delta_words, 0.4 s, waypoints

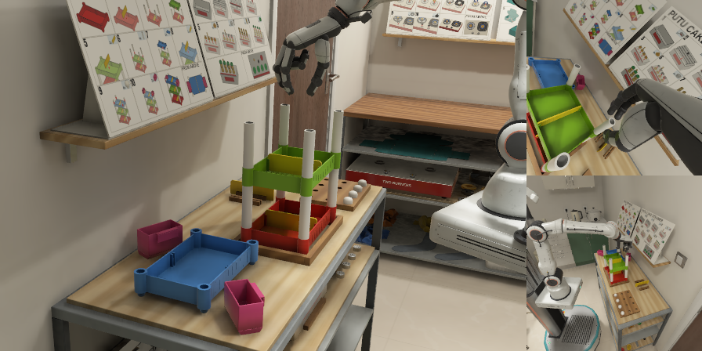R 108 282 1608, -8 100 1, -99 -8 -13, 35, tips 21 38 177, 34 94 178, 9 95 178, -14 58 92, -31 56 82. Base. Camera 667, 1 31 95, 100 -3 0

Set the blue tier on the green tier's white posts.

R near 1 tipaway 0 open 4t499495501i501508501m500503500r500500502l500500503 B500500500
